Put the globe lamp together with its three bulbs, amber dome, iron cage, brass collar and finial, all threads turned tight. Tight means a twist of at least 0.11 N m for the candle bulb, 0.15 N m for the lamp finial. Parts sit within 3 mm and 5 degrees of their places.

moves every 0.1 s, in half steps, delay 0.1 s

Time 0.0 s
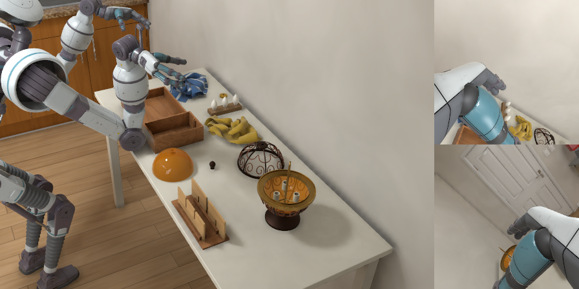C536 R474726670597524501501500400119t521486652i530630654m506630655e413828709 L409748820562531428428487432119t521513652i530370654m506370654e296826823

hold
R505500506
R514500515
R520500520
R522500521
R515500516
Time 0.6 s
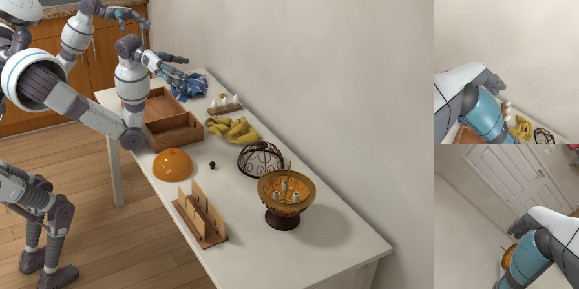C536 R477726673597525501501500400119t521486652i530630654m506630655e412827710 L409748820562531428428487432119t521513652i530370654m506370654e296826823

hold
R501500502
hold
hold
R500502500 L500502500
Re495502491
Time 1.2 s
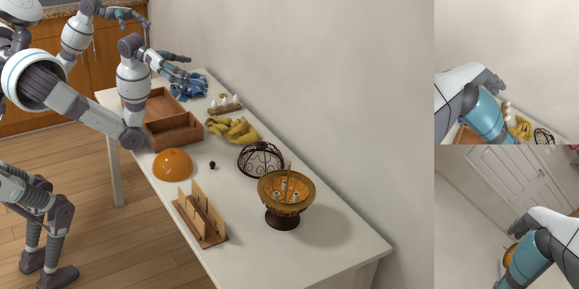C536 R478726675597524501501500400119t521486652i530630654m506630655e412827711 L409748819562531428428487432119t521513652i530370654m506370654e296826823

R500502500e489502489 L500502500e492496493
Re480498490 Le489492489
R500502500e473498491 L500504500e485490487
Re466498488 Le482488483
R500504500e459498486 Le480484480
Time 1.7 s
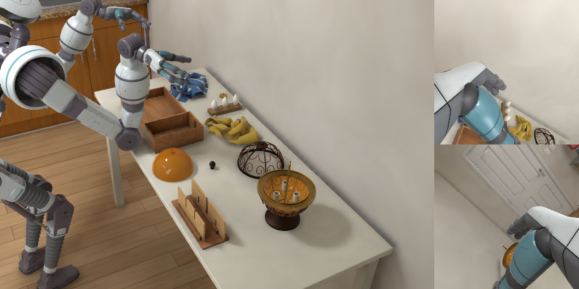C536 R478726675597524501501500400119t521486652i530630654m506630655e408827708 L410748819562531428428487432119t521513652i530370654m506370654e294824821

Re454494483 Le477482477
Re447492480 L500504500e475478474
Re443490478 Le471474472
R501504502e440486478 Le471472472
Re439484479 Le471470472
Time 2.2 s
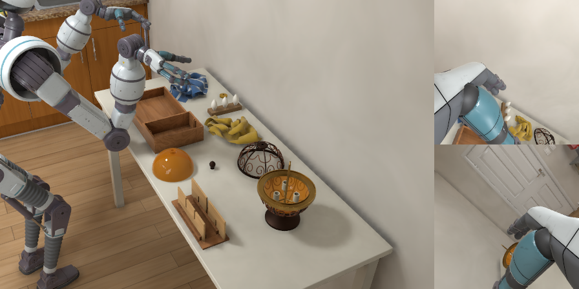C536 R478726675597524501501500400119t521486652i530630654m506630655e396825704 L409749820562531428428487432119t521513652i530370654m506370654e288819815

Re439482479 Le472468471
R498502501e437478478 Le472466471
Re437476478 Le472464471
Re439472479 L500502500e474462470
Re442470477 L501502502e474462470
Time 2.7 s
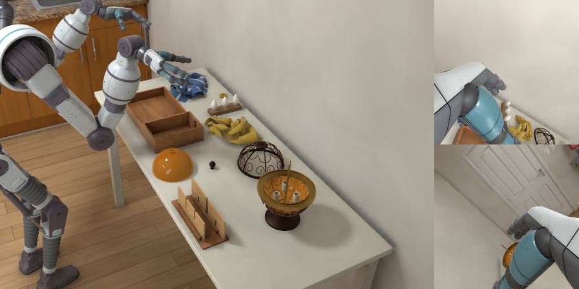C536 R478726675597524501501500400119t521486652i530630654m506630655e381820698 L409749819562531428428487432119t521513652i530370654m506370654e281811808

R500500500e443468476 L501500502e475460471
Re453472481 L500500500e479464476
Re462476487 L500498500e484470479
R500502500e470482490 Le488478484
R500496500e481484495 L500496500
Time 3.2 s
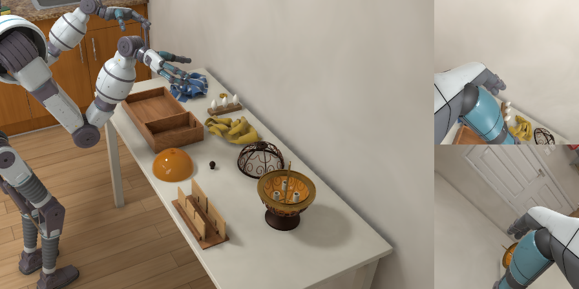C536 R478726675597524501501499400119t521486652i530630654m506630655e367813693 L409749820562531428428487432119t521513652i530370654m506370654e275801801

R500496500e490488497 L500496500
Re496494498
hold
hold
hold
hold
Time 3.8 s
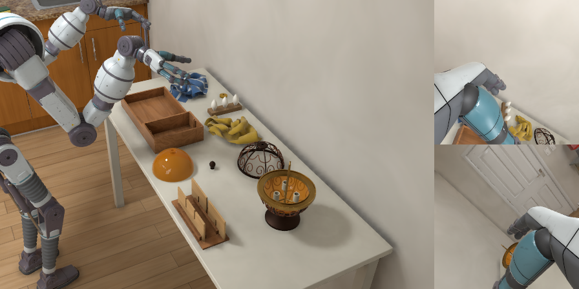C536 R478726675597525501501499400119t521486652i530630654m506630655e364811692 L409749820562531428428486432119t521513652i530370654m506370654e274799799

Li501500500
Li502500500m501500500
Li503500500m502500500
Lm503500500
hold
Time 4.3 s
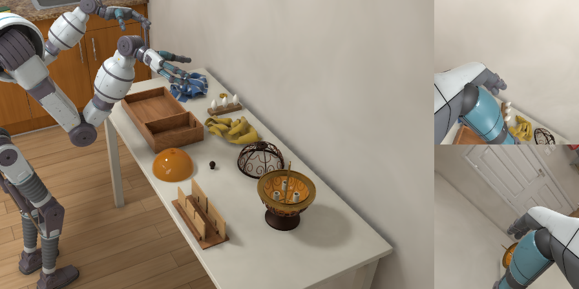C536 R478726675597524501501500400119t521486652i530630654m506630655e364811692 L409748820562531428428487432119t521514652i532371654m507370654e274799799

hold
Li501500500
hold
R500500500
B500498499
B501496496
B502493493
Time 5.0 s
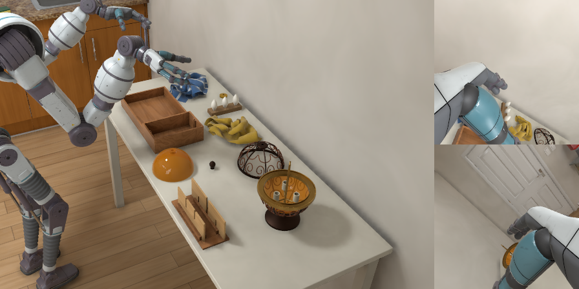C536 R478726674597524501501500400119t521486652i530630654m506630655e364811692 L410748819562531428428487432119t521514652i534371654m509370654e274799799

B503490491
B504487489
B504484486
B504481483
B505479481
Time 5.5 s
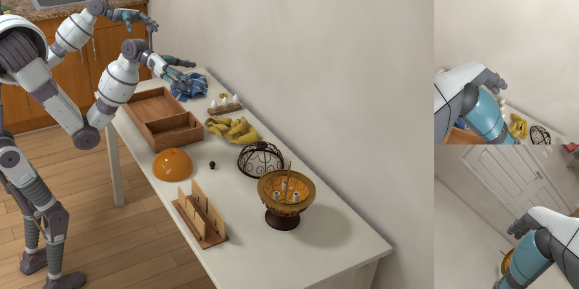C536 R483726663597524497497500400119t521486652i530630654m506630655e369811686 L420748811559531426425487435119t521514652i534371654m509370654e283799797

B506477479
B507474477
B507472475
B507470473
B508468471
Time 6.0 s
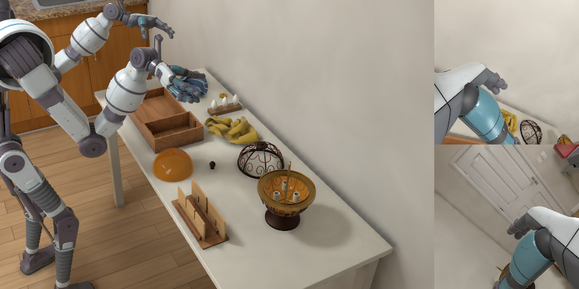C536 R492726641596524489489500401119t521486652i530630654m506630655e379811673 L441748793553531421420487441119t521514652i534371654m509370654e302799790

B508465470
B509464468
B509463467
B509462465
B509460465
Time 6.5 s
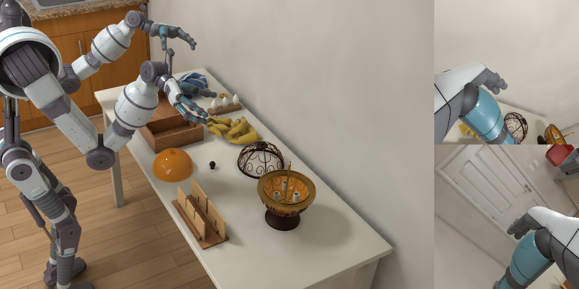C536 R500726611595524479479500402119t521486652i530630654m506630655e392811653 L465748768545531416415487450119t521514652i534371654m509370654e328799778

B510459464
B510458463
B510458462
B510458462
B510457462
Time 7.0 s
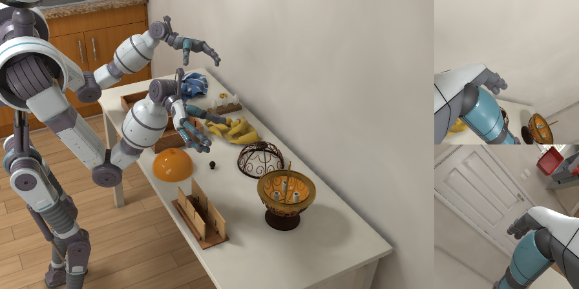C536 R505726572591524467466500406119t521486652i530630654m506630655e404811628 L491748732533531411409487461119t521514652i534371654m509370654e357799760

B510457463
B510458463
B510459463
B509459463
B509460464
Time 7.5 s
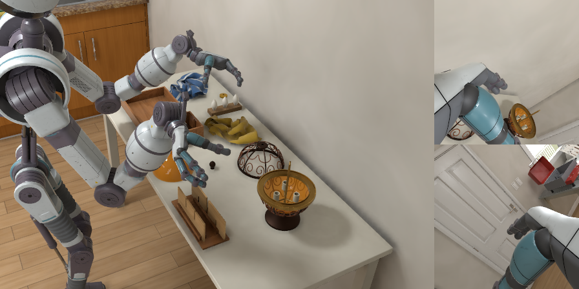C536 R506726527585524454453500412119t521486652i530630654m506630655e413811600 L515748687520531407404487475119t521514652i534371654m509370654e384799738

B509461465
B509462467
B509464468
B509466469
B508467471
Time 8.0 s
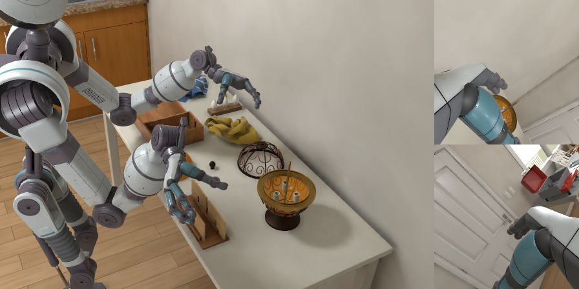C536 R501726491579525444442500418119t521486652i530630654m506630655e418811574 L530748649508532405402487487119t521514652i534371654m509370654e406799714

B507469473
B507471475
B507474476
B506476478
B505478481
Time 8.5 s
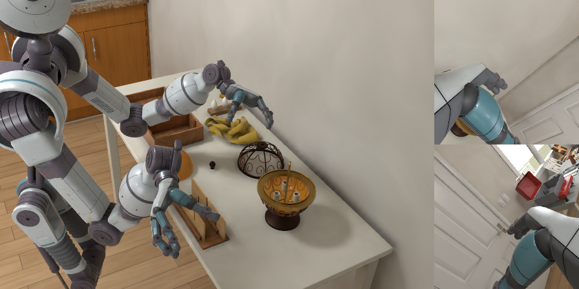C536 R494726463574524437435500424119t521486652i530630654m506630655e420811554 L538748618499532405401487496119t521514652i534371654m509370654e422798694

B505481483
B504484485
B504487488
B503489491
B502492493
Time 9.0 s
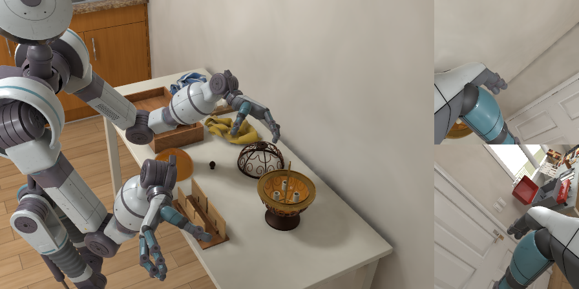C536 R489726448570524433431500428119t521486652i530630654m506630655e419811541 L541748600494532405401487502119t521514652i534371654m509370654e430799681

B501495495
hold
hold
hold
hold
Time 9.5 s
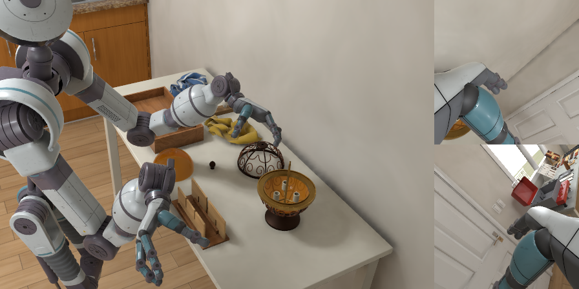C536 R488726445569524432430500429119t521486652i530630654m506630655e419811538 L541748596493532405401487503119t521514652i534371654m509370654e432799678

hold
hold
hold
hold
hold
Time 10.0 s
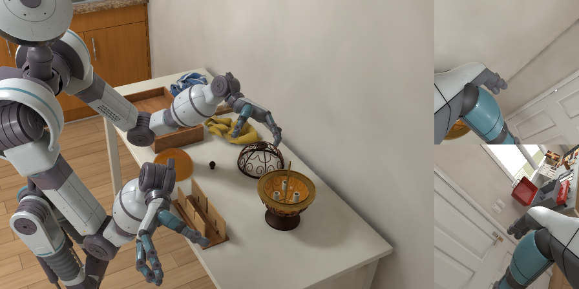C536 R488726445569524432430500429119t521486652i530630654m506630655e419811538 L541748596493531405401487503119t521514652i534371654m509370654e432799678

L497498515t500497501i500506501m500503500
L493496533503498500500t500494501i500510501m500507500
L486506561506494501500t500491501i500512500m500510500
L482516585507490502500t500489501i500511500m500511500
L479528600510488503500t500489500i500510500m500511500
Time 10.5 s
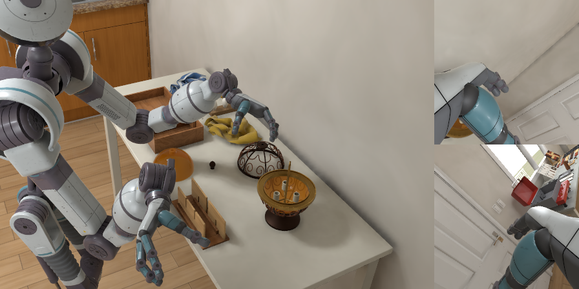C536 R488726445569524432430500429119t521486652i530630654m506630655e419811538 L540749605496534406401486499105t522506653i534383655m509378654e429798682

L478532603510486503500t500489500i500510500m500511500
L478534603512486503500t500490500i500511500m500511500
L478536603514484505500t500490500i500511500m500511500
L478534603515482506500t500489500i500511500m500511500e444496556
L478536603516480508500t500490500i500511500m500511500e444496551
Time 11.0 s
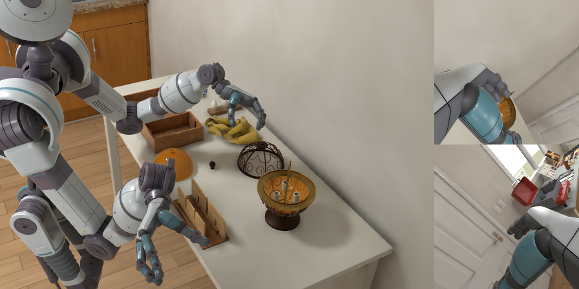C536 R488726445569524432430500428119t521486652i530630654m506630655e419811538 L535757629506542409402485486075t522491653i534398655m509394654e415799698

L475534602518478507500t500491500i500510500m500511500e446492552
L475534602520476507500t500491500i500505500m500511500e445488553
L477534601522474508500t500491500i500504500m500505500e449486549
L479532600523472510500t500501500i500501500m500501500
L479536600524470514500t500496499i500505499m500503499
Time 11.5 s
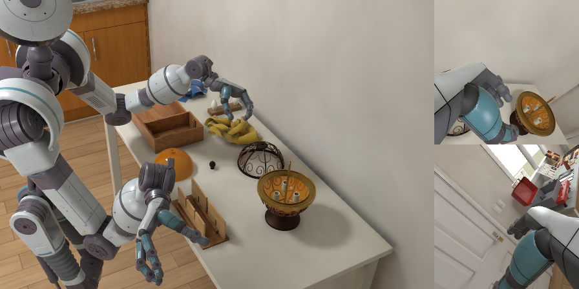C536 R488725445569524432430500428119t521486652i530630654m506630655e419811538 L529767659522558422409483461045t522476654i534411655m509410655e401797711

L479534600525468516500t500499500i500501500m500502500
L480534599527468515500t500498500m500501500
L479536597526468518500t500491499i500503500m500503499
L480536599526466518500t500499500i500499500m501500500
L480534599526466520500t500499500
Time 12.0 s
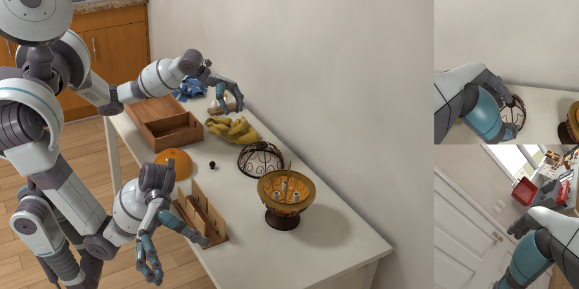C536 R488726445569524432430500429119t521486652i530630654m506630655e419811538 L524777686532577444427483434038t522471653i534414654m509413654e391792722

L482536597524468522500m500498501
L483536599524468522500
L483538599523470523500
L483536599522470521500
L484536601520472523500
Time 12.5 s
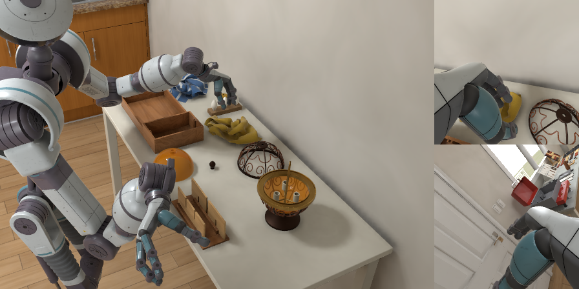C536 R488726445569524432430500429119t521486652i530630654m506630655e419811538 L519786713529591470451487414041t521472653i534411654m509411655e388786729

L484538601519474521500e504470528
L484538601516476521500e501468527
L483538602515478519500
L484536601512480519500
L483540602511482517500
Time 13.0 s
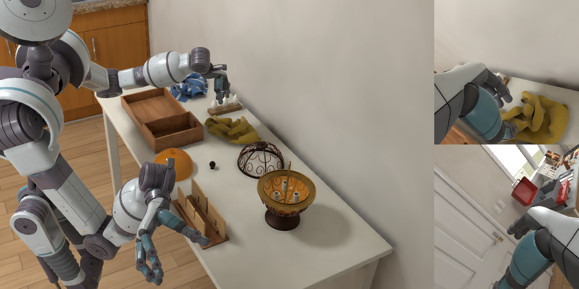C536 R488725445569524432430500429119t521486652i530630654m506630655e419811538 L514795740517598489473494404041t521473653i534411654m509411655e388779735

L485540602509484515500
L484538603508486514500e497476520
L483540602507488512500e497476520
L483540602507490509500e498480517
L485544595507490509500e500486510
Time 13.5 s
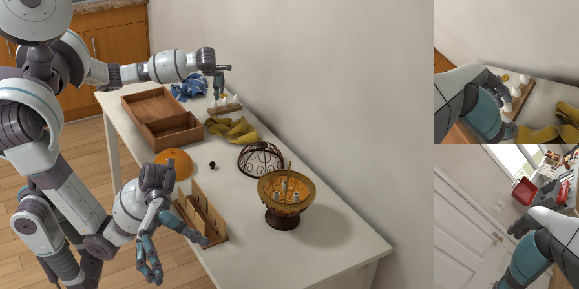C536 R488726445569524432430500429119t521486652i530630654m506630655e419811538 L508806767505600496486497401041t521473653i534411654m509411655e388773740

L488546583506492508500
L491542557504494505500
L494536532
L499520511
hold
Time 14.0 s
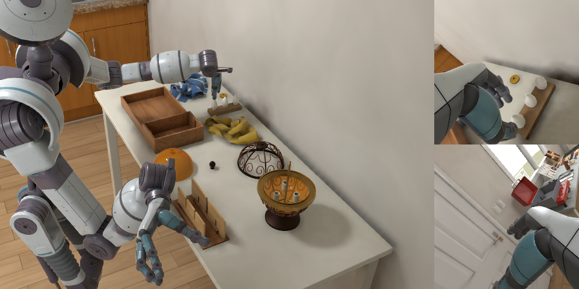C536 R488726445569524432430500429119t521486652i530630654m506630655e419811538 L505816783500600499492499400041t521472653i534411654m509411655e388772741

hold
hold
L500502500
hold
L500508500
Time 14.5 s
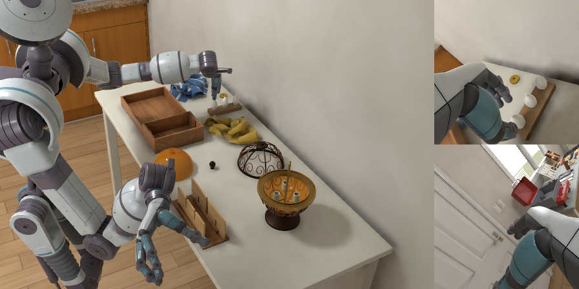C536 R488726445569524432430500429119t521486652i530630654m506630655e419811538 L505816784500600500491500400041t521473653i534411654m509411655e388772741

L500518500501500502500
L497534500
L498548501
L498554501
L500550500
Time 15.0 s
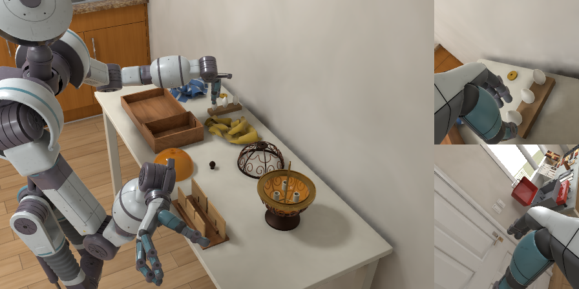C536 R488726445569524432430500429119t521486652i530630654m506630655e419811538 L505824784499600500491500400041t521472653i534411654m509411655e388774739

L500538500t500497500i500503500m500503500
L500530500t500496500i500501500m500502500
L500516500t500499500e500500500
L500508500t500498500i500501500m500501500
Lt499500500
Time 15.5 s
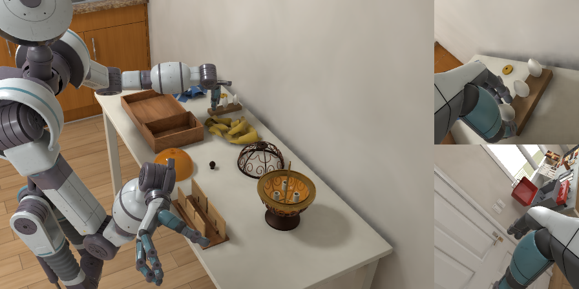C536 R488726445569524432430500429119t521486652i530630654m506630655e419811538 L505832784500600500491500400036t522470653i534413655m509413655e388777737

hold
Lt500498500i500502500m500503500
Lt500494500i500506500m500507500
Lt500495500i500509500m500505500
Lt500496500i500505500m500505500
Lt500501500i500505500m500500499
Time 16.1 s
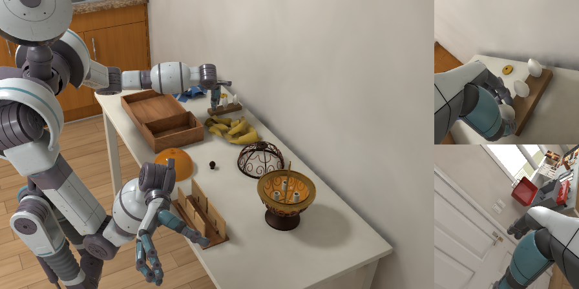C536 R488726445569524432430500429119t521486652i530630654m506630655e419811538 L505832784500600500491500400026t521466653i534419655m509418655e388777737

Lt500497499i500501499m500502499
Lt501492498i499502499m500503499
Lt501487497i499503499m500506499
Li499504499
Li499505499m500506498
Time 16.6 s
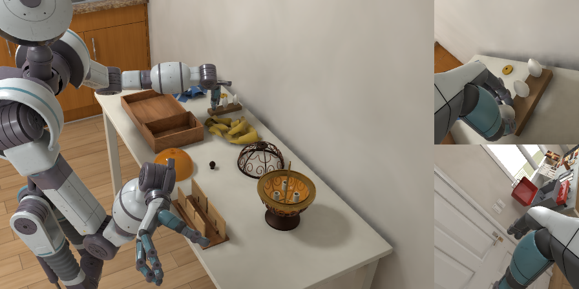C536 R488726445569524432430500429119t521486652i530630654m506630655e419811538 L505832784500600500491500400024t521465653i533421654m509420655e388777737

Li499506499
hold
hold
L499482498
L498462497
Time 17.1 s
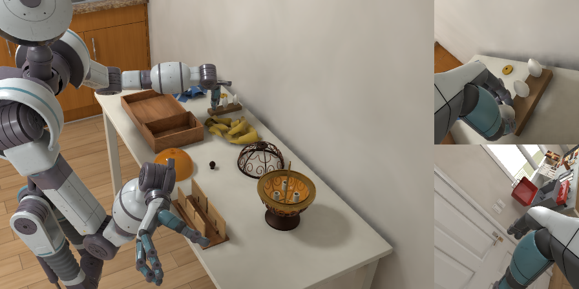C536 R488726445569524432430500429119t521486652i530630654m506630655e419811538 L505832784500600500491500400023t521465653i533421655m509420654e388777737

L497436490500504500500
L496424475498510501500
L493418455500516500500
L488426436501518502500e473476524
L484444414500520503500
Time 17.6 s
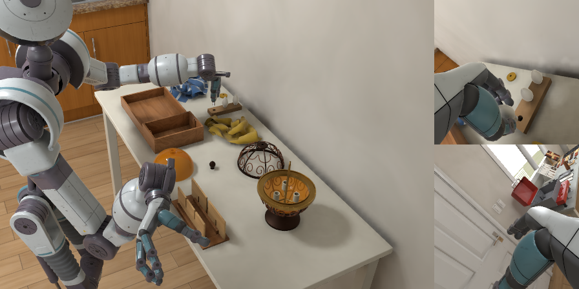C536 R488726445569524432430500429119t521486652i530630654m506630655e419811538 L504816779500600501485501401023t521465653i533422655m509420654e385772741

L483456402498522501500
L481472391497524500500
L480482386498528501500e471502502
L480488382498532501500e474500502
L480488382498534501500e477498503
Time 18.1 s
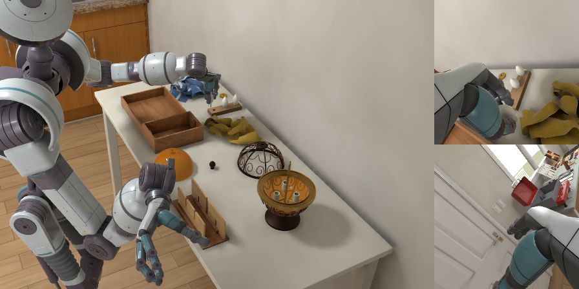C536 R488726445569524432430500429119t521486652i530630654m506630655e419811538 L500806753500600501465501406023t521465653i533422655m509420654e377771743

L480490382498536501500e480498503
L481490383498540501500e482496503
L482490382498544501500e484494505
L481488383498548501500e486492505
L480488382497550500500e491488507
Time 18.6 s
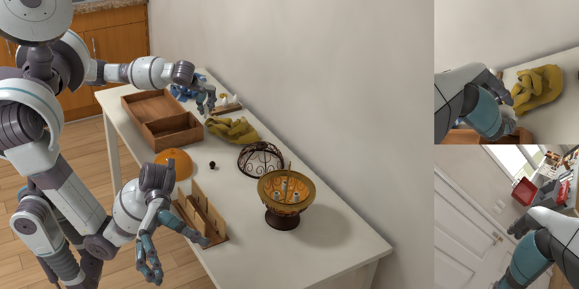C536 R488726445569524432430500429119t521486652i530630654m506630655e419811538 L495803723500600502436501423023t521465653i533422655m509420654e372770744

L480490382497552500500
L484488381497554500500
L490488382498556501500
L500488382498556501500
L512488382497558500500
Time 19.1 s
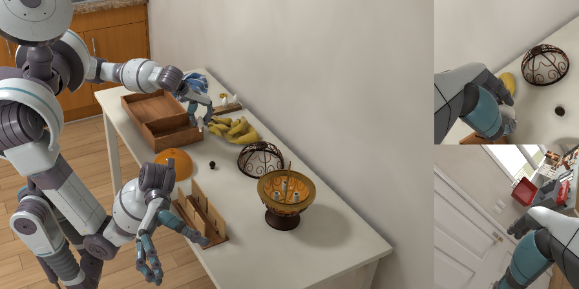C536 R488725445569524432430500429119t521486652i530630654m506630655e419811538 L490800693500600502409501460023t521465653i533422655m509420654e372768746

L529486384497558500500
L543486389497558500500
L559486396497556500500
L571488402497556500500
L579486409497554500500
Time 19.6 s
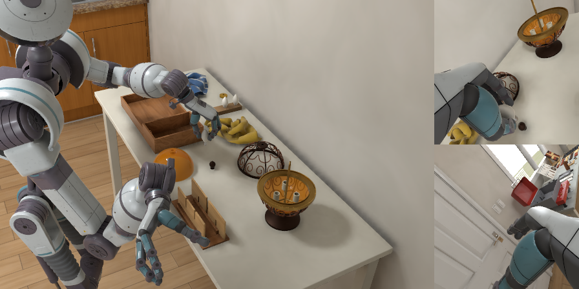C536 R488726445569524432430500429119t521486652i530630654m506630655e419811538 L497797667500600502400500504023t521465653i533422655m509420654e389772741

L583486411497550500500
L585486414497548500500
L584488412497546500500
L585488414497542500500
L585488414499538498500
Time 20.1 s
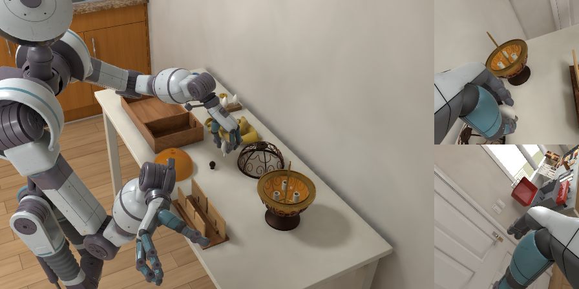C536 R488726445569524432430500429119t521486652i530630654m506630655e419811538 L519793642500600501414500551023t521465653i533422655m509420654e416775727

L585486414499534498500
L584486412499532498500
L584486412499528498500
L582486414499526498500
L582488414499524498500
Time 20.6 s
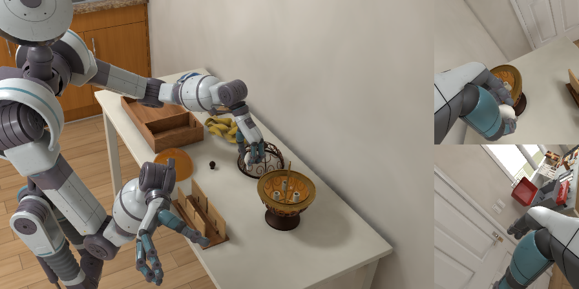C536 R488726445569524432430500429119t521486652i530630654m506630655e419811538 L541790620500600501433500574023t521465653i533422655m509420654e442773707

L582492416499522498500
L576498421499518498500
L567504430500514497500i500505498m499507497
L548512451500510497500
L528518471
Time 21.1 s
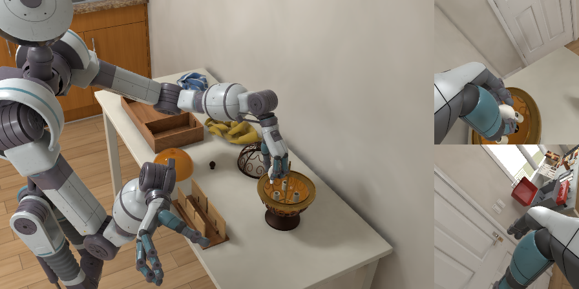C536 R488726445569525432430500429119t521486652i530630654m506630655e419811538 L561789600500600500448500585023t521465653i533422655m509420654e461766685

L511516491
hold
hold
L500500500
hold
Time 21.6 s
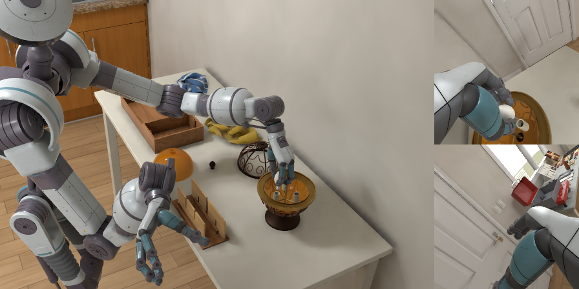C536 R488726445569524432430500429119t521486652i530630654m506630655e419811538 L564792596501600500450500586023t521465653i534422654m508421654e463766680

hold
L501506502500500503500
L500512503502500506500
L500516503505500506500
L501516502504500505500
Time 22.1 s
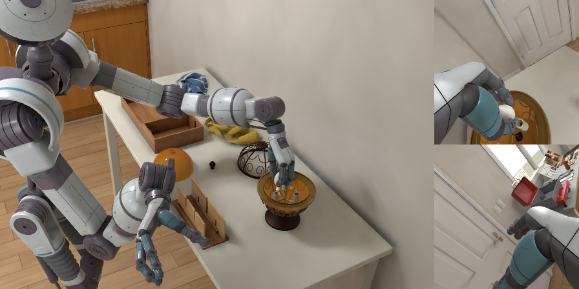C536 R488726445569524432430500429119t521486652i530630654m506630655e419811538 L564793596499600501449499586023t521465653i534422654m508421654e464766679

L501516502502500503500
L500514500
L500514500
L500518500
L500520500
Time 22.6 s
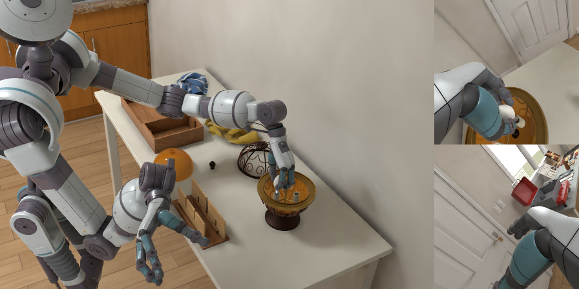C536 R488726445569524432430500429119t521486652i530630654m506630655e419811538 L564797597496600503450496586023t521465653i534422654m508421654e464766678

L500518500500506500500
L500510500500532500500
L499500498500554500500
L499500498500544500500
hold
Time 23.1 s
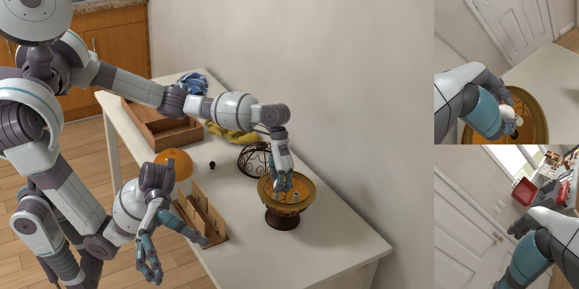C536 R488725445569524432430500429119t521486652i530630654m506630655e419811538 L564800597497600504468496594023t521465653i534422654m508421654e466764676

L499500498500504500500
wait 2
Lt500492498i499503499m500504498
Lt500497500i500501500m500501500
Lt500501500i500499500m500499500
L500500500
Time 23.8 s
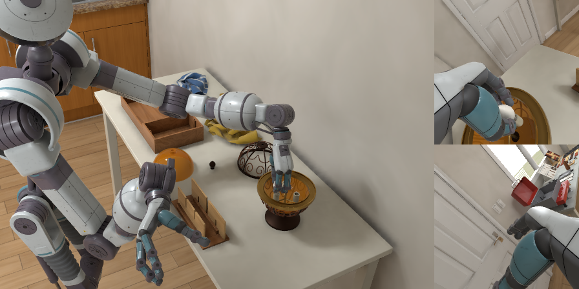C536 R488726445569524432430500429119t521486652i530630654m506630655e419811538 L564800597497600504476495597024t521466653i534422654m508420654e467763674

Li500499500m500499500
Lt500501500i500498500m500499500
Lt500502500i500497500m500498500
Li500498500m500498500
L500500500500494497500
L497500500507470482500t501500500i500498500
L493500501513442467500m501499500
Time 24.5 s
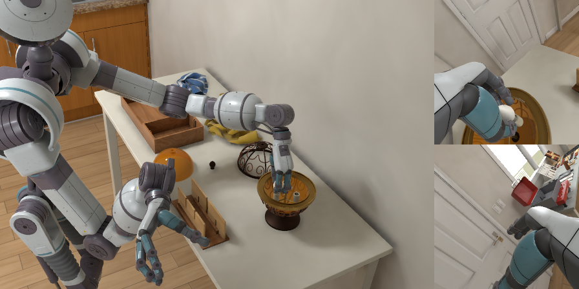C536 R488726445569524432430500429119t521486652i530630654m506630655e419811538 L564800597498600504475496597030t521469653i534419654m508417654e467763675

L489500499517428459500t500499500
L491498495519426460500e462546507
L497498490522424466500t500498500m500501500e480542470
L504500489517412479500t500495500i499499500m500500501
L507502492509402493500t500496499i499501500m500501500
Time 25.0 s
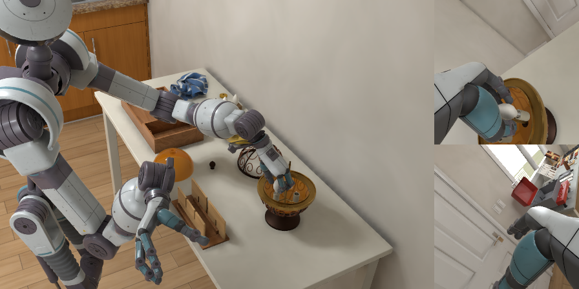C536 R487725445569524432430500429119t521486652i530630654m506630655e419811538 L564799597519595525425498566031t521468653i534416654m509416654e458774680

L506498495505430496500t501491498i499504500m500504499
L502498496503472498500t501485496i499508499m500507497
L497502502503526498500t502483495i499508498m500507497
L495504504502568499500t502483495m500506498
L494504505502590499500i500507498
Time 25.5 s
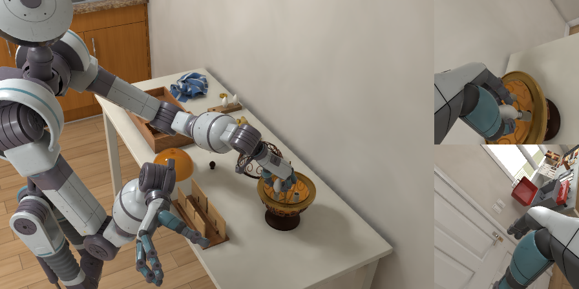C536 R488726445569524432430500429119t521486652i530630654m506630655e419811538 L564800596511593535405500531023t521464653i533419654m509420653e459777668

L495502506499594498500t502484496e488470593
L495502506497594500500t502485496
L496502505498592501500
L496502505498588501500
L496502505498584501500
